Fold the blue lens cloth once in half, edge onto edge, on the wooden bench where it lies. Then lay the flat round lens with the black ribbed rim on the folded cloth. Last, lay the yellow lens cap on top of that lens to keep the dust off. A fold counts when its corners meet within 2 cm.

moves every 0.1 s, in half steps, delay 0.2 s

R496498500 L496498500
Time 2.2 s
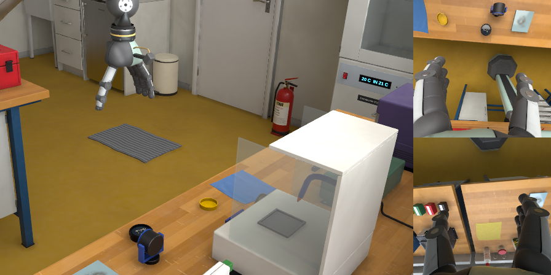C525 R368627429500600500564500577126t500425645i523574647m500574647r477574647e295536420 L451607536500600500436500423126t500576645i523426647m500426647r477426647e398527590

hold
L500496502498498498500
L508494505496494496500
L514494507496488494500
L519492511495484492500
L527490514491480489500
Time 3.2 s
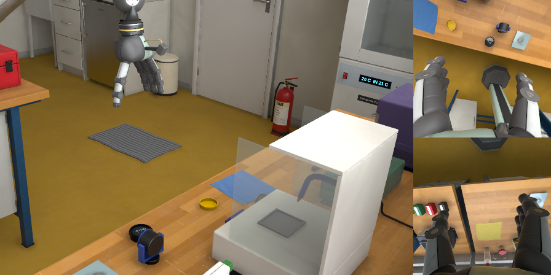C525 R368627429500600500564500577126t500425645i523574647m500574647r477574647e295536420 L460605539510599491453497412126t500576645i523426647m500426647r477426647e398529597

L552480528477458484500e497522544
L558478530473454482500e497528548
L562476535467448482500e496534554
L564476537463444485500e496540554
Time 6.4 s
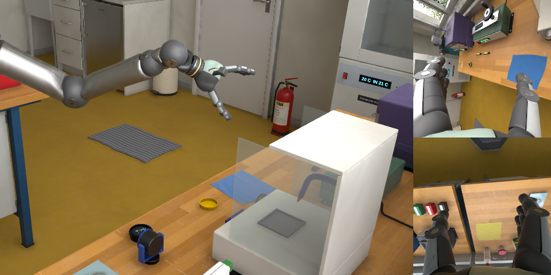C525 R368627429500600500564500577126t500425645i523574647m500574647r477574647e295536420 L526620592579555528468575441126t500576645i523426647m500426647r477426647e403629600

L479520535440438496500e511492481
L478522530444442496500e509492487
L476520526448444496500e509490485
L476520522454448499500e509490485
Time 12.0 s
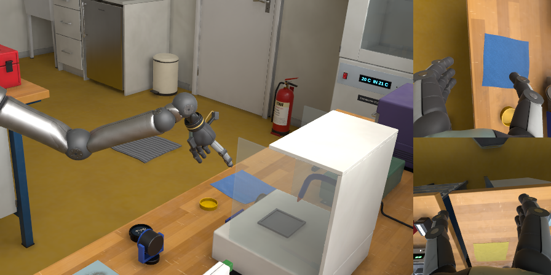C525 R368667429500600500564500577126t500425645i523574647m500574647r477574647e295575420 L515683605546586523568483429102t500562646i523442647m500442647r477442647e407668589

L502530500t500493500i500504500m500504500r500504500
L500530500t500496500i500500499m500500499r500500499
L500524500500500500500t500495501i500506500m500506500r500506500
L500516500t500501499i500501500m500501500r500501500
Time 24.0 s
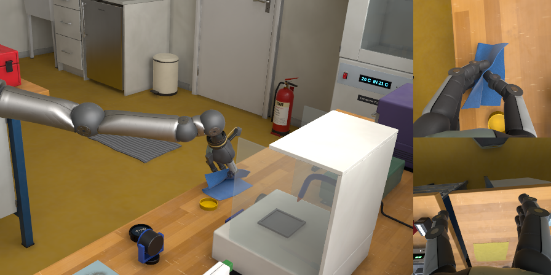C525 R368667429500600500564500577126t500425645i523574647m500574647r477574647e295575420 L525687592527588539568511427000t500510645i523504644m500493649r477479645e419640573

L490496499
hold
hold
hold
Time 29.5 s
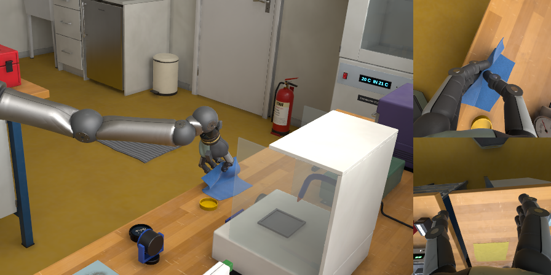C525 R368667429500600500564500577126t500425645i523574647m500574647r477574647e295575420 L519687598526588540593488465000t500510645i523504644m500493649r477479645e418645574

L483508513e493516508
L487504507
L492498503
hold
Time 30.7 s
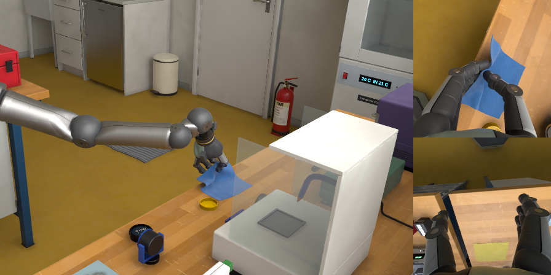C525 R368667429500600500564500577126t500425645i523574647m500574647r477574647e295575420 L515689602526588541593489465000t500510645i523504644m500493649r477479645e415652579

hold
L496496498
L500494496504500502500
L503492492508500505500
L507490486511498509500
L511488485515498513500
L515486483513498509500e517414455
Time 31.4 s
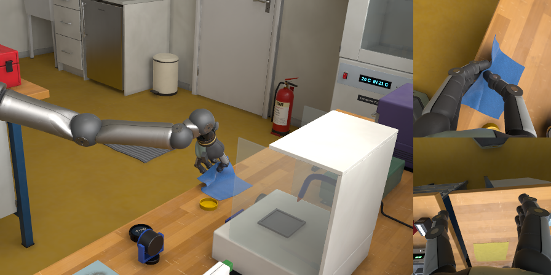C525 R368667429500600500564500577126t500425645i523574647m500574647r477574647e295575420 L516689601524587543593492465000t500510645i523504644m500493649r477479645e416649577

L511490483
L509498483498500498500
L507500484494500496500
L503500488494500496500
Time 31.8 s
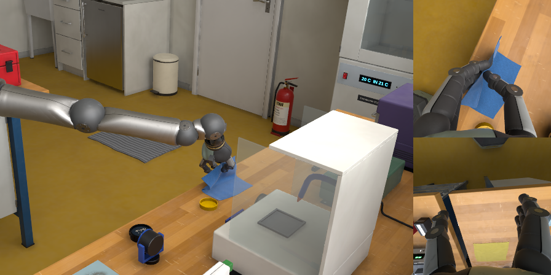C525 R368668429500600500564500577126t500425645i523574647m500574647r477574647e295576420 L520687598517584551594501466000t500510645i523504644m500493649r477479645e420634569

L501500492494500496500
hold
hold
L492496499
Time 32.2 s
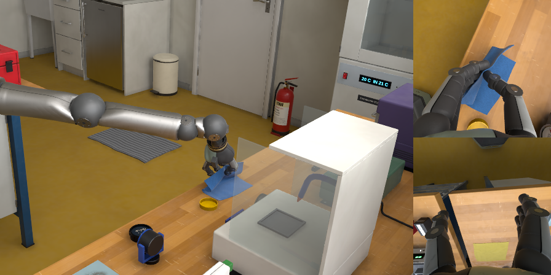C525 R368667429500600500564500577126t500425645i523574647m500574647r477574647e295575420 L522688595520585548594497466000t500510645i523504644m500493649r477479645e420631570

L492496499
hold
hold
hold
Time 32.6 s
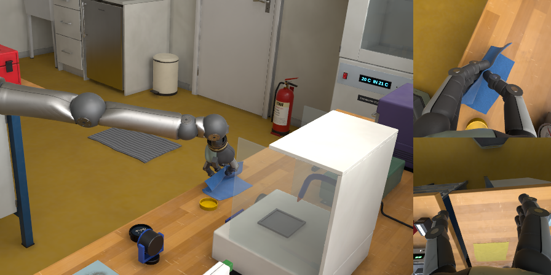C525 R368667429500600500564500577126t500425645i523574647m500574647r477574647e295576420 L522688595520586548594497466000t500510645i523504644m500493649r477479645e420631570

hold
hold
L494498498498500498500e498512506
L494500496496500496500e498524506
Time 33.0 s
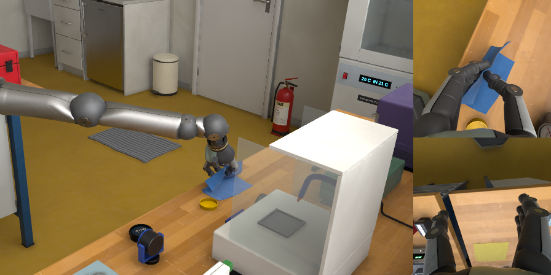C525 R368667429500600500564500577126t500425645i523574647m500574647r477574647e295576420 L522688595520586548594497466000t500510645i523504644m500493649r477479645e420631570

L496504494494500494500e498526502
L499508492492500493500
L501510490493500491500
L501508490493498491500e499508492
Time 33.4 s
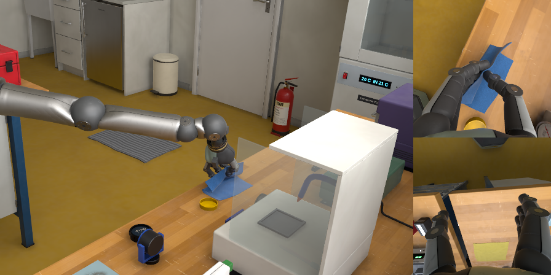C525 R368667429500600500564500577126t500425645i523574647m500574647r477574647e295575420 L523689594522586545594494466000t500510645i523504644m500493649r477479645e420635571

L501510492492498493500e501498492
L501506490492500493500e500500494
L498504494
L496502496498500496500
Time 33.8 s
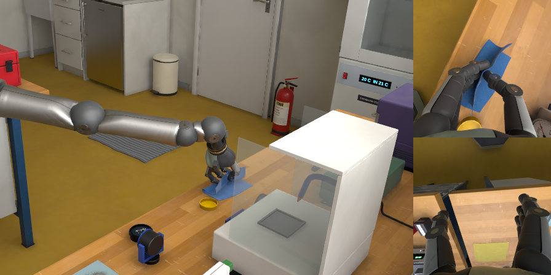C525 R368667429500600500564500577126t500425645i523574647m500574647r477574647e295576420 L525692592526588540594487468000t500510645i523504644m500493649r477479645e419637571

hold
hold
hold
hold
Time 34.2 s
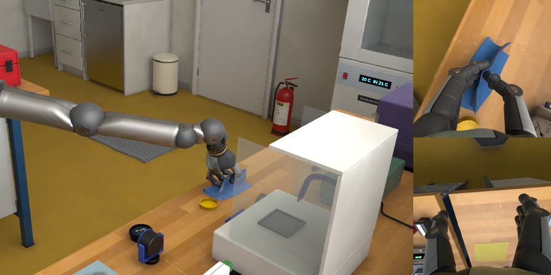C525 R368667429500600500564500577126t500425645i523574647m500574647r477574647e295575420 L526693591529588539593483468000t500510645i523504644m500493649r477479645e419639570

hold
L492496499
L490496499
hold
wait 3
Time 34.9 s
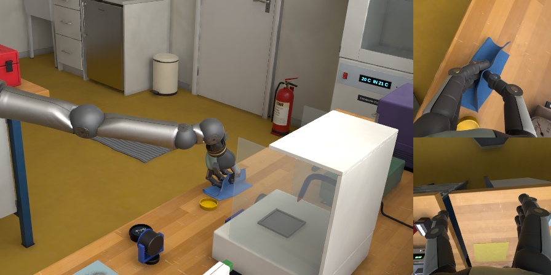C525 R368667429500600500564500577126t500425645i523574647m500574647r477574647e295575420 L525693591529588539593483468000t500510645i523504644m500493649r477479645e419640571

Lt500494497i500496501m500507497r500498500
L492494499t500511500i500478504m500488500r500489501
L492494499498500500500t500530500i500458503m500474499r500479501
L494494500t500537500i500456501m500468499r500478501
L496494500498500498500i500468499m500475499r500484500
Li500483498m500480498
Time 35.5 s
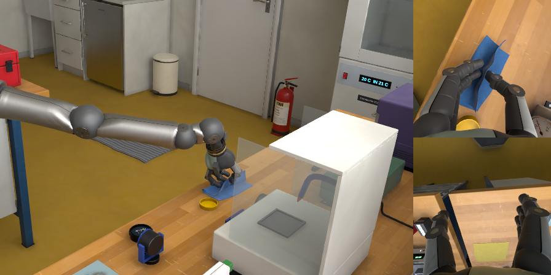C525 R368667429500600500564500577126t500425645i523574647m500574647r477574647e295575420 L525693590529588538593483468015t500518646i523486648m500485648r477470646e419640571

L496496498496500496500
L496494498494500496500
L496492496494500496500
L498490496494500496500m500499500
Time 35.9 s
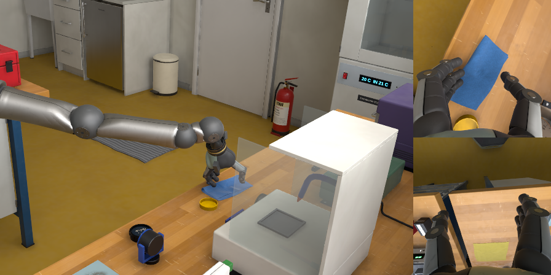C525 R368667429500600500564500577126t500425645i523574647m500574647r477574647e295575420 L526692590530588536593481469071t500546645i523455647m500457647r477455646e418641571

L498490494494500496500
L498490494494500494500
L499486492496502494500
L499482492496504496500
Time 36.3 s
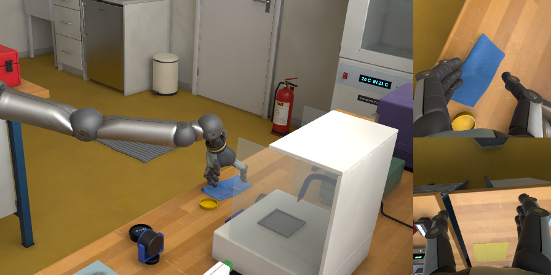C525 R368667429500600500564500577126t500425645i523574647m500574647r477574647e295575420 L527691589533589533592477470075t500547645i523454646m500454646r477455646e418643572

L494476494498506498500
L490470493500508500500
L486468495502514502500
L482468497506520506500
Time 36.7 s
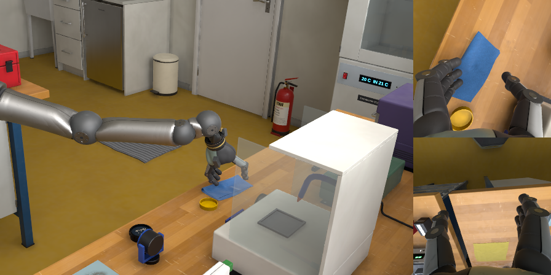C525 R368667429500600500564500577126t500425645i523574647m500574647r477574647e295575420 L527688588537588529591473468076t500547645i523454646m500454646r477455646e417646573

L476470498507526509500
L474472498509530511500
L474478496507528511500
L478482496507524509500
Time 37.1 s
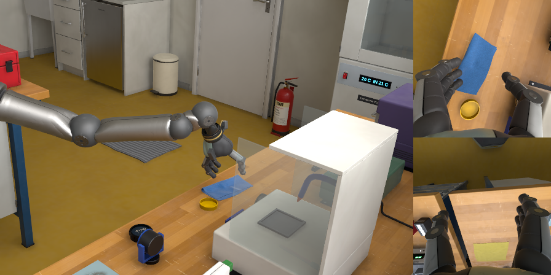C525 R368667429500600500564500577126t500425645i523574647m500574647r477574647e295575420 L524681587537589527586478454076t500547645i523454646m500454646r477454646e416650576

L482486499506518506500
L488490499502512504500
hold
L496496500
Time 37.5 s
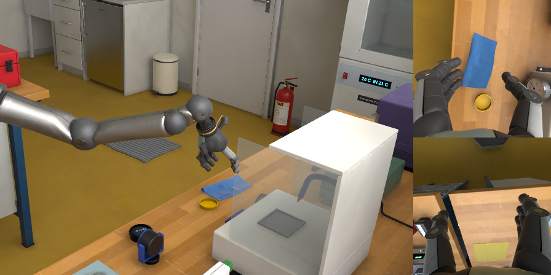C525 R368667429500600500564500577126t500425645i523574647m500574647r477574647e295575420 L520678586536590525577486438076t500547645i523454646m500454646r477454646e415654579

hold
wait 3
L498498500
L500498500
hold
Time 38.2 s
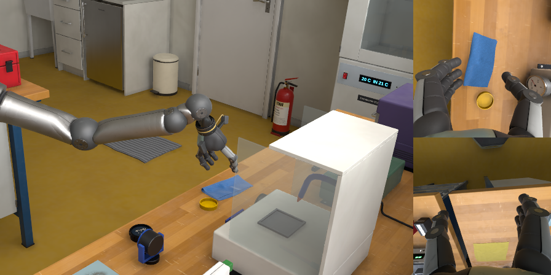C525 R368667429500600500564500577126t500425645i523574647m500574647r477574647e295575420 L520677586536590524576487436076t500547645i523454646m500454646r477454646e415654579

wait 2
Lt500502500i500497500m500499500r500496501
Lt500509502i500487500m500492502r500485500
Lt500518502i500463495m500482502r500462494
Lt500524500i500456490m500476500r500451485
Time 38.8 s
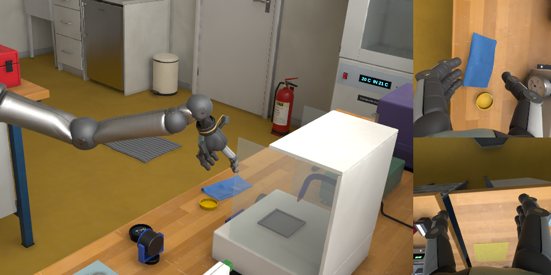C525 R368667429500600500564500577126t500425645i523574647m500574647r477574647e295575420 L520678586536590524576487436076t500548645i523454646m500454646r477454647e415654579

Lt500518499i500462486m500480498r500459483
Li500477487m500488498
Lt500507498i500486490r500490493
Lt500505499
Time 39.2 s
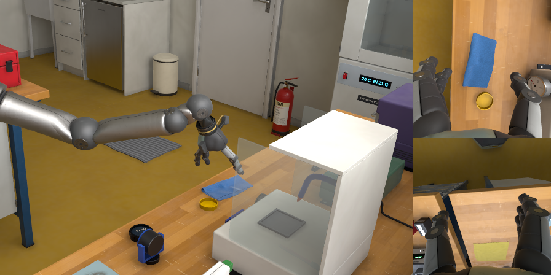C525 R368667429500600500564500577126t500425645i523574647m500574647r477574647e295575420 L520678586536590524576487436120t500569647i523411639m500431648r477407636e415654579

hold
hold
Le505490488
Le508482478
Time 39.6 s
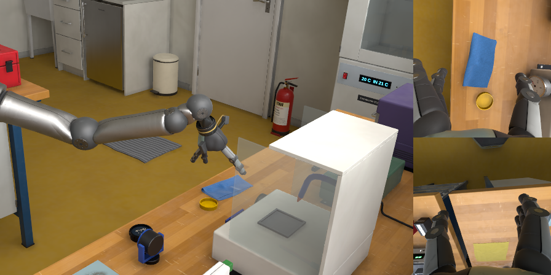C525 R368667429500600500564500577126t500425645i523574647m500574647r477574647e295575420 L520678586536590524576487436126t500575645i523397629m500426646r477397629e415654579

Le510476473
Le510470469
L496496500e510466467
Le511460465
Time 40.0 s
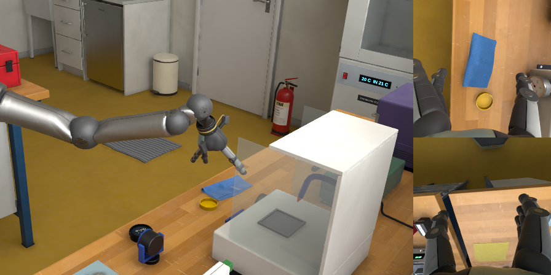C525 R368667429500600500564500577126t500425645i523574647m500574647r477574647e295576420 L520678586536590524576487436126t500576645i523397629m500426646r477397629e416651576

Le511456463
L496494500502500498500e511452463
Le509448465
Le508444471
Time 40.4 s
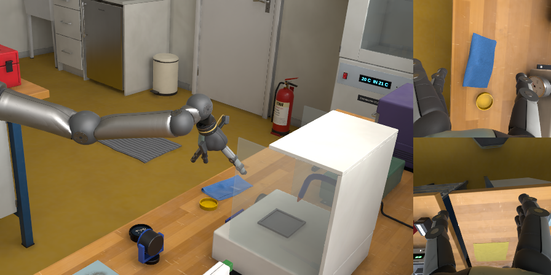C525 R368667429500600500564500577126t500425645i523574647m500574647r477574647e295575420 L520678586536590524576486436126t500576645i523397629m500426646r477397629e418644569

Le506442476
L496496502e505440484
Le504438494
Le502440504
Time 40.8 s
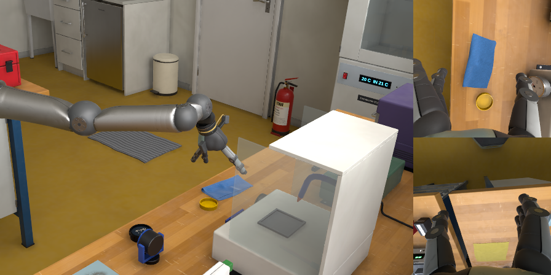C525 R368667429500600500564500577126t500425645i523574647m500574647r477574647e295575420 L520678586537590524576486436126t500576645i523397629m500426646r477397629e419633563

Le501440514
Lt500498500m500502500e500446522
L490496495500504500500t500494500m500506500e503468516
L483498487502508502500t500491500m500509500e498492498
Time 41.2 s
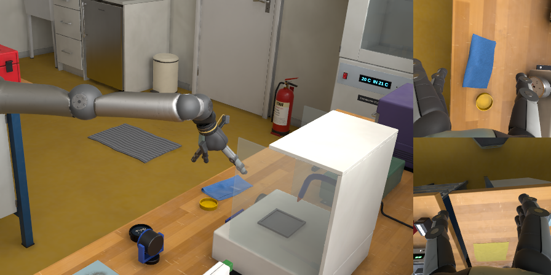C525 R368667429500600500564500577126t500425645i523574647m500574647r477574647e295575420 L521678586537590524576487436126t500576645i523397629m500426646r477397629e420621564

L474500474504516504500t500490500m500510500
L462506469503522508500t500490500m500510500
L460510465501522508500t500492500m500510500
L468500468502522504500t500493500m500511500e488520451
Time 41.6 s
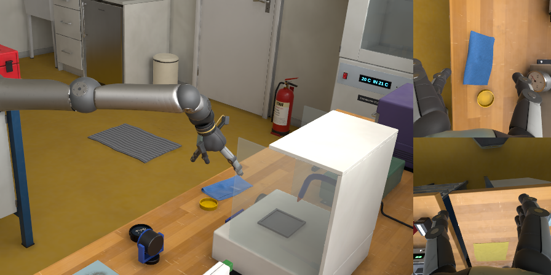C525 R368667429500600500564500577126t500425645i523574647m500574647r477574647e295575420 L519677583537590523571488431115t500567646i523397629m500435647r477397629e419620562

Re506502502 L468498470502522504500t500494499m500511500e488496451
L462502467501524508500t500494499m500510500e484488447
L455506455503532508500t500493499m500505500e479492436
L454500449503536508500t500492500m500504500e471484432
